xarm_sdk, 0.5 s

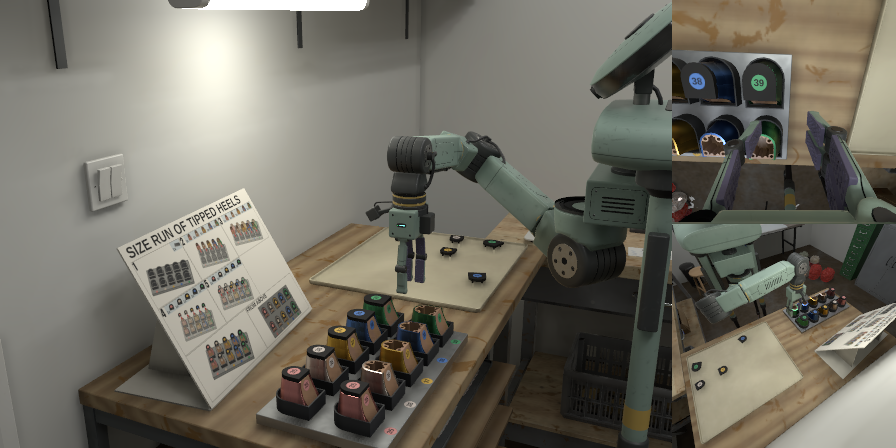R 530 178 968, 0 1 -100, 4 -100 -1, 57. Base. Camera 82 1337 1451, 44 -85 -29, -89 -46 -2
arm.set_servo_cartesian([529.7, 178.1, 967.7, -179.6, -0.1, 2.2])
arm.set_gripper_position(402)
base.move(0.0, 0.0, 0.0)

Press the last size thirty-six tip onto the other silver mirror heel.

arm.set_servo_cartesian([549.8, 43.5, 967.8, -180.0, -0.1, -40.7])
